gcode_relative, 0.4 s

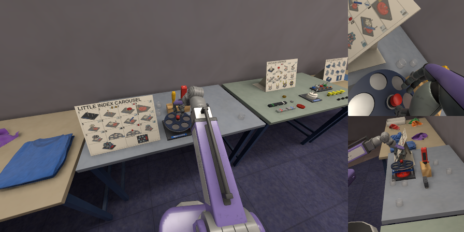R 621 91 139, 2 -3 -100, 81 59 0, 35, tips 15 23 121, 23 73 122, 6 72 123, -9 32 78, -19 33 70. Base. Camera 39 165 644, 74 -6 -67, -8 -100 0

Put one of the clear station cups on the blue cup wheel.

G91 G1 X16.3 Y14.9 Z17.6 A0.2 B0.2 C1.7 S42.0
M100 (thumb) 0.0 -3.6 0.0
M100 (index) -0.5 4.1 -0.2
M100 (middle) -0.1 2.9 0.0
